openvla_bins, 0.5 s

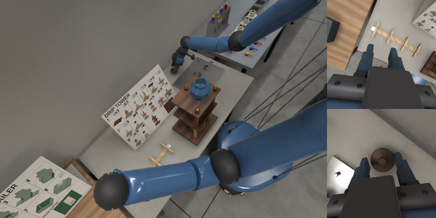R 76 -293 1263, -29 51 81, -10 -86 50, 53. L -160 261 598, -20 36 91, 40 -82 41, 33. Base. Camera 988, -12 -49 -86

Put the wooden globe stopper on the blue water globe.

129 130 131 128 129 129 101 128 128 128 128 128 128 89 128 128 128
